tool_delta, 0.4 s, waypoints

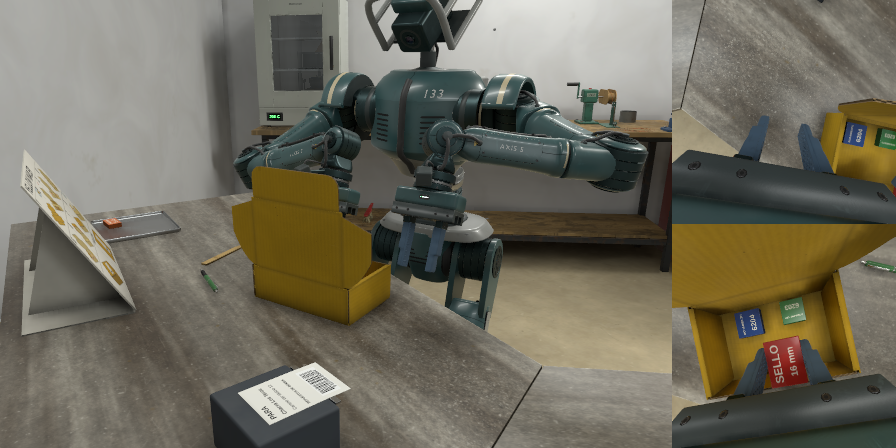R -36 368 1042, -22 93 -30, -82 0 57, 43. L 130 335 861, -22 92 -31, -82 0 57, 40. Base. Camera 466, 0 30 96, 100 1 0

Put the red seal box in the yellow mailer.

R488439535501500500486 L500500500 B500500500
